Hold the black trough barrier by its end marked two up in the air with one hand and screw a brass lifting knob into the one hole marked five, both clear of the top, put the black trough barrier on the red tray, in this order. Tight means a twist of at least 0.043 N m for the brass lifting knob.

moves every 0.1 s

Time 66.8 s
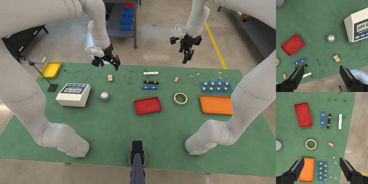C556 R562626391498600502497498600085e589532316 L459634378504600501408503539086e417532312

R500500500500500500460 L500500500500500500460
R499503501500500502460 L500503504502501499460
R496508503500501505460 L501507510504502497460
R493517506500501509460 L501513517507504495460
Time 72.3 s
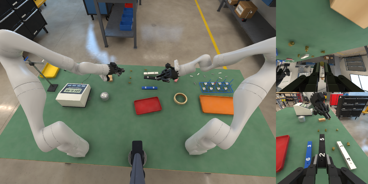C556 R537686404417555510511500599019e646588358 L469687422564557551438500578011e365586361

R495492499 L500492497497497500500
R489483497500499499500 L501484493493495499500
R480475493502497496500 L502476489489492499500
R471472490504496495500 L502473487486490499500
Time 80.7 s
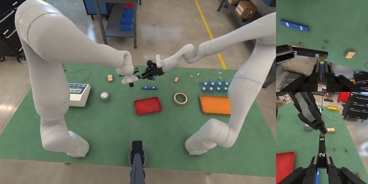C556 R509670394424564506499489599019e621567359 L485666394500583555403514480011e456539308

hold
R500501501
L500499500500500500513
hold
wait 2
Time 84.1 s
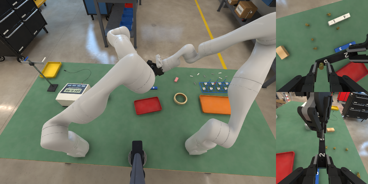C556 R509670394424565506499489599019e620566359 L486669394512599511595492470024e499574311

L498502499498494499500e505509503
Le500501503
hold
hold
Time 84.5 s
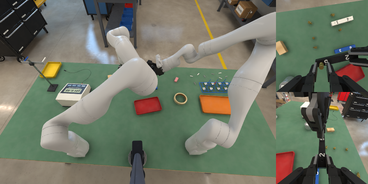C556 R509670394424565506499489599019e620566359 L486669394512599511596491475024e501577312

hold
L499500501
hold
hold
hold
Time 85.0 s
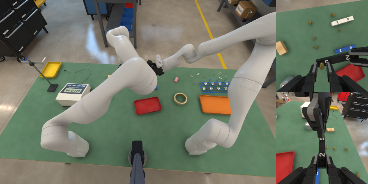C556 R509670394424565506499489599019e620566359 L486669394512599510596491475024e501577312

L500500500500500501476
hold
L500500499500500500500
hold
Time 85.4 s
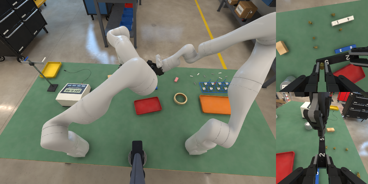C556 R509670394424565506499489599019e620566359 L486669394511599510596492475011e501577312

hold
hold
L500500500501508501500e492489500
L499500500503522502500e478470501
L499500500504531503500e465459503
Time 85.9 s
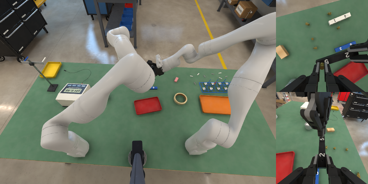C556 R509670394424564506499489599019e620567359 L486669394512599510591494459011e496571312

L499500500504535504500e459458506
L500499500504536504500e456462509
L500499500504536504500e456467511
L500499500505535503500e457472512
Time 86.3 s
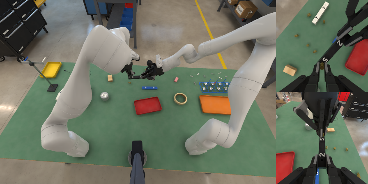C556 R509670394424564506499490599019e620567359 L485669394511599510556502417011e478554316

L500499500504535503500e458477514
L500499499504534503500e460482515
L500499499504532503500e464486514
L500499500503530502500e473491511
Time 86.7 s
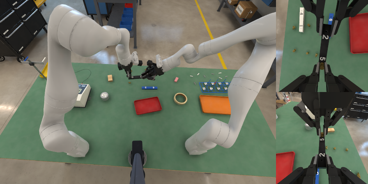C556 R509670394424564506499490599019e621567359 L485669394511599511507510401011e461546322

L500499500503530502500e483495508
L501499499503529503500e488497505
L501499499503529503500e490497504
L500499500503529503500
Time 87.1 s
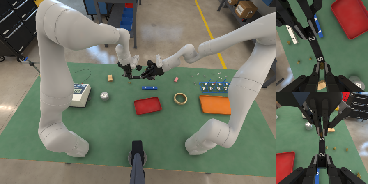C556 R509670394424564506499490599019e620567359 L485669394511599511461514409011e455545325

L500499500503529503500
L500499499503529503500
L500499499503529503500
L500500499503529503500
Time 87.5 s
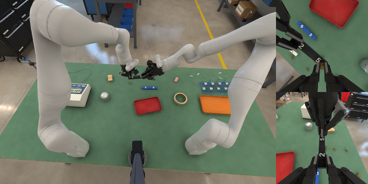C556 R509670394424564506499490599019e620567359 L485669394511599511428515432011e451544327

L500500500503529503500
L500500500503529503500
L500500499503530503500
L500500499503530503500
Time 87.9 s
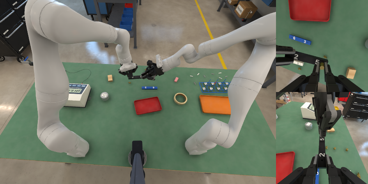C556 R509670394424564506499490599019e620567359 L486669394511599511403513478011e447544329

L500500499503529503500
L500500500503529503500
L500500500503529503500
L499500499503529503500
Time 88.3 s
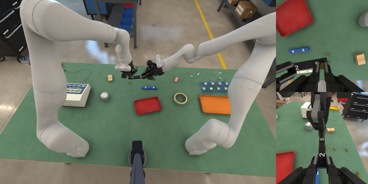C556 R509670394424564506499490599019e620567359 L486669394511599511403509523011e443543331

L499500499503529503500
L499500500503529503500
L500500500503529503500
L500500499503529504500
